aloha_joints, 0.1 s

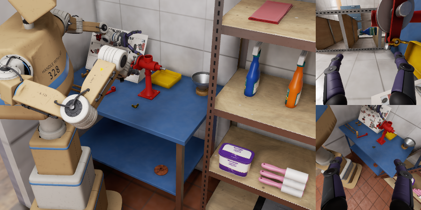R joints 78 26 -48 98 -84 21 148, 355 -29 415, -18 76 -63, 96 28 7, 126, tips 0 -74 146, 0 74 147. L joints -18 62 16 49 -38 70 29, 361 607 268, 89 -46 -1, 0 1 -100, 126, tips 0 74 146, 0 -73 147. Torso joints 622. Base. Camera 601 -1208 1104, -7 82 -57, 100 6 -2
[-0.312, 1.090, 0.282, 0.848, -0.665, 1.228, 0.513, 1.00, 0.000, 0.074, 0.146, 0.000, -0.073, 0.147, 1.364, 0.455, -0.833, 1.708, -1.463, 0.370, 2.575, 1.00, 0.000, -0.074, 0.146, 0.000, 0.074, 0.147, 0.622, 0.000, 0.000, 0.000]

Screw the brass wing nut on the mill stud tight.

[-0.445, 1.043, 0.516, 1.007, -0.769, 1.118, 0.487, 1.00, 0.000, 0.076, 0.146, 0.000, -0.073, 0.147, 1.364, 0.455, -0.833, 1.707, -1.463, 0.370, 2.575, 1.00, 0.000, -0.074, 0.146, 0.000, 0.074, 0.147, 0.622, 0.000, 0.000, 0.000]
